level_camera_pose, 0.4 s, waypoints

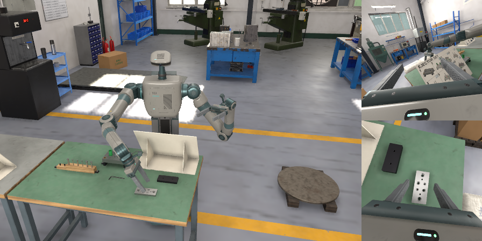R -217 1094 1374, 48 88 -7, -15 0 -99, 84. L 165 818 1733, -72 7 -69, -68 13 72, 128. Base. Camera 2002, 0 44 90, 100 1 0
R446773594548588493485500401084 L541705683428507431432513572128 B500500500

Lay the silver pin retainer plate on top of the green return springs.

R445776594
